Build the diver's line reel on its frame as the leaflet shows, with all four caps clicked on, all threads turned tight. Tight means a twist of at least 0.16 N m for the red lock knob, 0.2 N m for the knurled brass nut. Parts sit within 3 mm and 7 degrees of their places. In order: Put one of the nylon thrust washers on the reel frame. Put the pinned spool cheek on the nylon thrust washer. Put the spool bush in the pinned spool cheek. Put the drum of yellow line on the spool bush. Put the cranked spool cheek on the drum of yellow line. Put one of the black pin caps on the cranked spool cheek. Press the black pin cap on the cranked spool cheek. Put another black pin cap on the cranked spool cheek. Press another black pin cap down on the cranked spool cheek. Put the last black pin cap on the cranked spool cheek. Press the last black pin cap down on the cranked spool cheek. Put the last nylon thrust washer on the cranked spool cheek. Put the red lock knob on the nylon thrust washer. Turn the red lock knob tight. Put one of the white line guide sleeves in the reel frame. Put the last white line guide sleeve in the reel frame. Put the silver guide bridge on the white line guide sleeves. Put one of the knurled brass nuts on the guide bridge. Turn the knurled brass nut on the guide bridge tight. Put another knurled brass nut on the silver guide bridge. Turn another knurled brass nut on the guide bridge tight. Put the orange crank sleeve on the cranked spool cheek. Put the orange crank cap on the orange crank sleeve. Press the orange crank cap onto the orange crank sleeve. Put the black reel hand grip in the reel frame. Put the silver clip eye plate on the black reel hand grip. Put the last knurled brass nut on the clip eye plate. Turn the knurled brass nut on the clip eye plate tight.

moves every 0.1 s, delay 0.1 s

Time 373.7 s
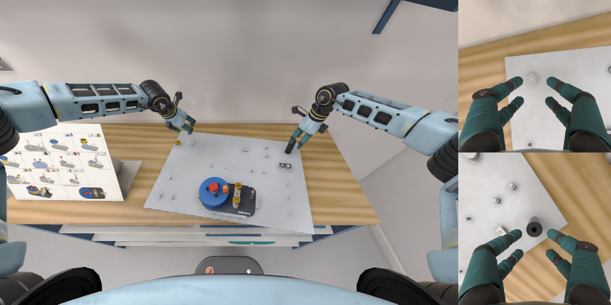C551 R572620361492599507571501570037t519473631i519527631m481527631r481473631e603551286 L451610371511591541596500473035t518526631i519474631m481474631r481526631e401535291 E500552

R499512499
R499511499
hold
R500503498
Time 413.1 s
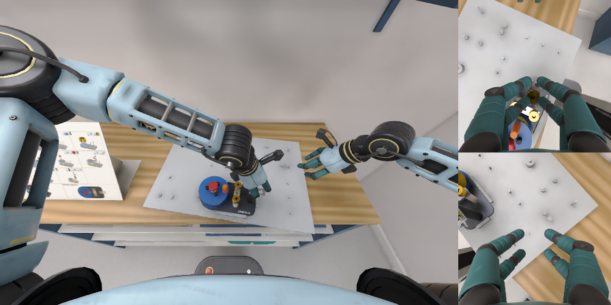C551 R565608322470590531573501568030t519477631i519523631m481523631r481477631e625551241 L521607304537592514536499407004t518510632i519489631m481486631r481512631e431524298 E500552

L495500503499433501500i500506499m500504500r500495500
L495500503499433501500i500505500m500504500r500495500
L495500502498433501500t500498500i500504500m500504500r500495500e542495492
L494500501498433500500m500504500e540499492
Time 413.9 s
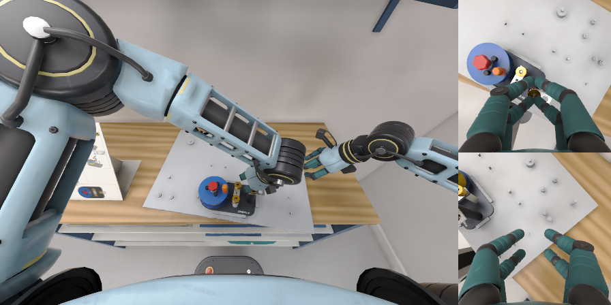C551 R565608322470590531573501568030t519477631i519523631m481523631r481477631e624551242 L516608307486594530590499544000t518506632i519493632m481492631r481506632e457516292 E500552

L495501495498434498500i500507497e515511500
L496501494498434498500e506518507
L496501494499434498500e501518509
L497501494500434498500t500496498i500506497
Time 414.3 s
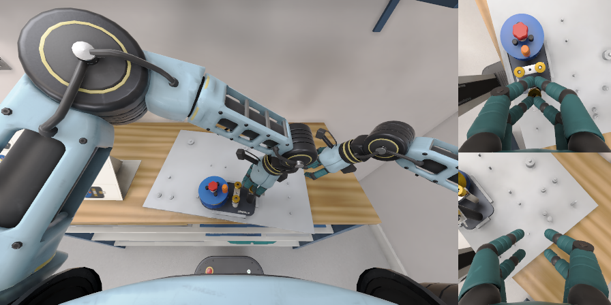C551 R565608322470590531573501568030t519477631i519523631m481523631r481477631e624551242 L514608305471595509529499596000t518506632i519494632m481492631r481505632e462520292 E500552

L498501494500435498500r500496498
L500500493500437497500
L501500493500441497500r500495497
L501500495501451498500m500505498
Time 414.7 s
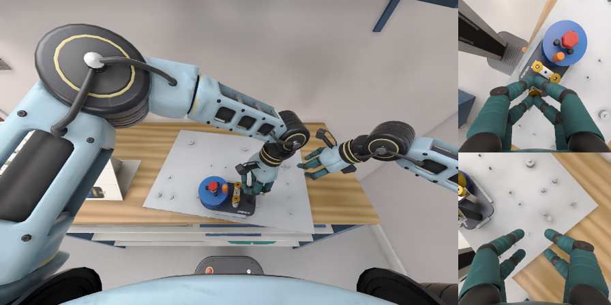C551 R565608322470590531573501568030t519477631i519523631m481523631r481477631e624551242 L515609302478596485444500583000t518506632i519494632m481492631r481505631e459523295 E500552

L501500497501464499500
L500500498500479500500
L500499499500490500500t500497498i500506497m500504498
hold
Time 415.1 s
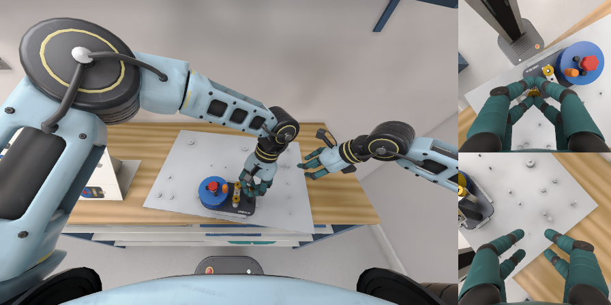C551 R565608322470590531573501568030t519477631i519523631m481523631r481477631e624551241 L515609301484596479420500559000t518506631i519494632m481492631r481505631e457522295 E500552

L499499499i500505497
hold
L498500499500502499500r500496498
L498504500500520499500t500497499
L496508502500544500500
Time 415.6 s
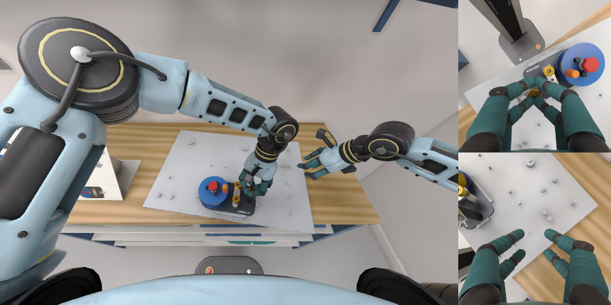C551 R565608322470590531573501568030t519477631i519523631m481523631r481477631e624551242 L515609301485597479420500560000t518506631i519494631m481492631r481505631e457523295 E500552

L496508503500563500500t500498499
L497504505500570500500
L498504505501572500500
L499503506501572501500
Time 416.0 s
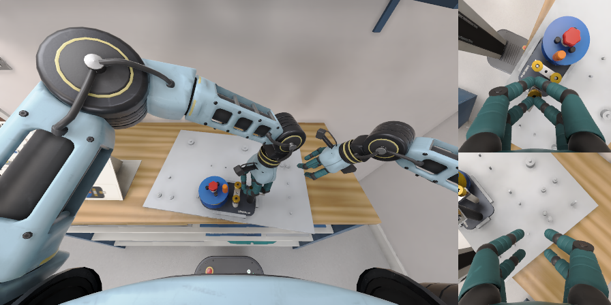C551 R565608322470590531573500568030t519477631i519523631m481523631r481477631e625551242 L514610304475597495482501598000t518506631i519494631m481492630r481505630e459524296 E500552

L501503506501572501500
L502503506501572501500m500503499
L504503504501572501500i500504498e488495502
L505503503501572501500e484496503
